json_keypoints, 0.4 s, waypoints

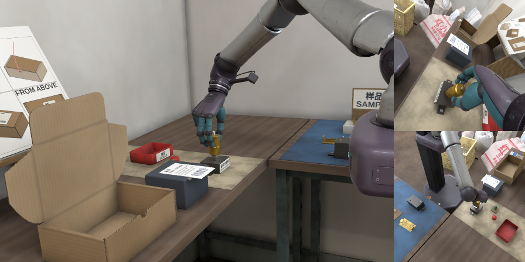R 557 -281 87, -1 0 -100, 22 97 0, 34, tips 15 20 124, 24 69 125, 6 69 125, -10 42 57, -22 41 51. Base. Camera 93 828 431, 41 -88 -25, -91 -41 -6
{"arm": {"points": [557.5, -281.2, 207.5, 550.8, -307.3, 87.5, 562.8, -255.1, 87.4], "thumb": [14.7, 20.5, 124.3], "index": [24.4, 69.0, 125.2], "middle": [5.9, 69.1, 125.4], "ring": [-10.2, 41.7, 56.9], "little": [-22.0, 41.3, 51.4]}, "base": [0.0, 0.0, 0.000]}

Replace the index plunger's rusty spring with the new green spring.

{"arm": {"points": [558.4, -284.0, 208.0, 530.4, -291.1, 88.0, 585.6, -275.2, 88.0], "thumb": [14.7, 20.4, 124.3], "index": [23.4, 72.5, 125.2], "middle": [5.8, 73.0, 125.3], "ring": [-10.2, 40.4, 64.8], "little": [-21.9, 40.2, 57.3]}, "base": [-0.1, 0.0, 0.000]}
